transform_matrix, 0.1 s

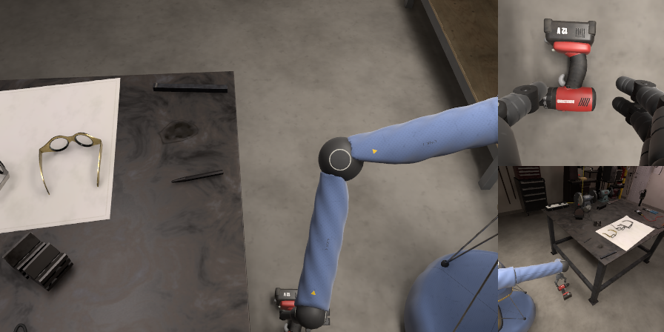R 675 -36 198, -3 -29 -96, -99 10 0, 89, tips 0 -56 177, 15 55 178, -15 55 178. Camera 905 489 1822, -4 -59 -81, -100 6 1
matrix: -0.096 -0.995 -0.030 0.675 -0.951 0.100 -0.292 -0.036 0.294 0.000 -0.956 0.198; gripper: 0.089; thumb: 0.000 -0.056 0.177; index: 0.015 0.055 0.178; middle: -0.015 0.055 0.178

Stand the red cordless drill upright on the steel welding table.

matrix: -0.096 -0.995 -0.030 0.676 -0.951 0.100 -0.292 -0.038 0.294 0.000 -0.956 0.191; gripper: 0.082; thumb: 0.000 -0.051 0.177; index: 0.015 0.050 0.178; middle: -0.015 0.050 0.178
